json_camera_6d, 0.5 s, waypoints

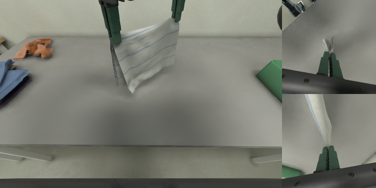R 120 -263 361, 10 54 83, -66 -59 46, 4. L -64 -141 261, 1 62 78, -66 -59 47, 5. Base. Head 0 52. Camera 373, 0 -62 -78
{"right": {"position": [0.120, -0.263, 0.361], "rotation": [-0.743, 0.598, -0.301, -0.662, -0.589, 0.463], "gripper": 0.004}, "left": {"position": [-0.064, -0.141, 0.261], "rotation": [-0.753, 0.517, -0.408, -0.658, -0.586, 0.473], "gripper": 0.005}, "base": [0.000, 0.000, 0.000], "head": [0.000, 0.900]}

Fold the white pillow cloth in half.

{"right": {"position": [0.130, -0.253, 0.329], "rotation": [-0.893, 0.416, -0.173, -0.438, -0.709, 0.553], "gripper": 0.002}, "left": {"position": [-0.090, -0.171, 0.261], "rotation": [-0.903, 0.341, -0.262, -0.431, -0.706, 0.562], "gripper": 0.004}, "base": [0.000, 0.000, 0.000], "head": [-0.001, 0.899]}
